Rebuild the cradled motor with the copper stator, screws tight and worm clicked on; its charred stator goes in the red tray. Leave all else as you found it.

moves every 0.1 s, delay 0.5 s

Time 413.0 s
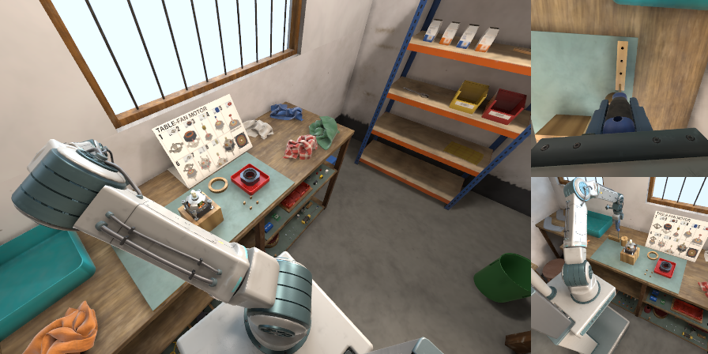C546 R382655367498600498418499557031e435560306

hold
hold
hold
hold
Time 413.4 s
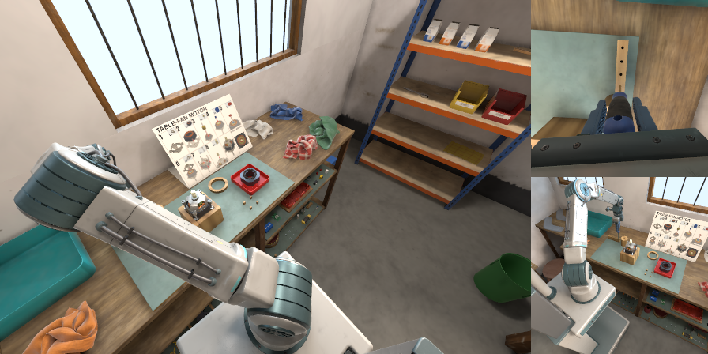C546 R382658367498600498418500557058e434561307

R500500499496500502500
R500500498492501506500
R499500498486502511500
R499500497480503514500
R498500497477503517500
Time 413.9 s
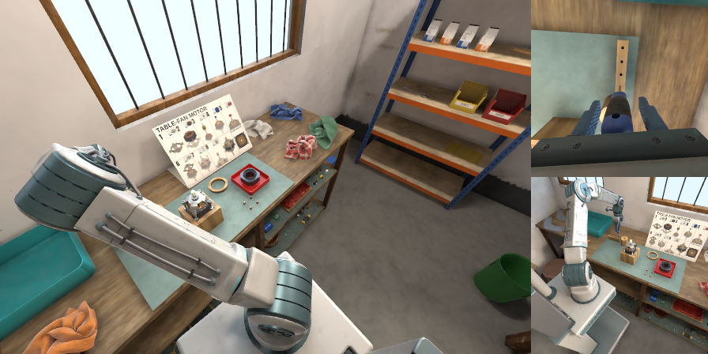C546 R382658367499600498418500557058e434561307

R498499497475503519500
R498497497475503520500e518510543
R498496498475503521500
R498496498475504521500
